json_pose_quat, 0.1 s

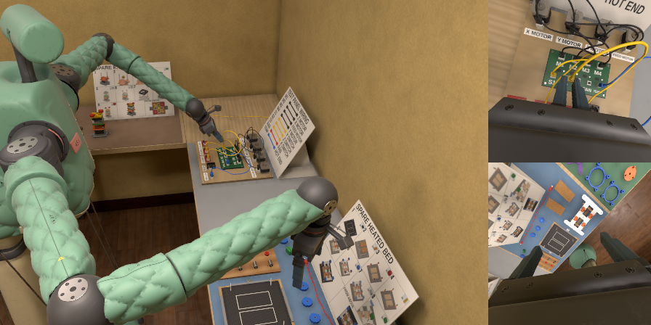R 728 -594 435, 0 0 -100, -65 -76 0, 110. L 684 545 108, 56 0 -83, 0 -100 0, 11. Base. Camera 425 -1306 1246, 16 81 -56, 98 -19 2
{"right": {"position": [0.728, -0.594, 0.435], "rotation": [0.000, -0.939, 0.344, 0.000], "gripper": 0.110}, "left": {"position": [0.684, 0.545, 0.108], "rotation": [0.000, -0.956, -0.002, -0.293], "gripper": 0.011}, "base": [0.000, 0.000, 0.000]}

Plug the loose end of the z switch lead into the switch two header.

{"right": {"position": [0.730, -0.594, 0.434], "rotation": [0.000, -0.939, 0.344, 0.001]}, "left": {"position": [0.683, 0.550, 0.071], "rotation": [-0.001, -0.953, 0.005, -0.303], "gripper": 0.000}}
